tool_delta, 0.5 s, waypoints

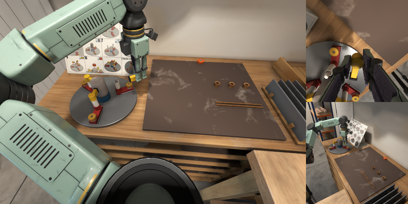R -56 328 410, 0 100 0, 61 0 -79, 23. Camera 1337, 0 78 63, 100 0 0

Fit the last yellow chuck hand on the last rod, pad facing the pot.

R437420495500500500492
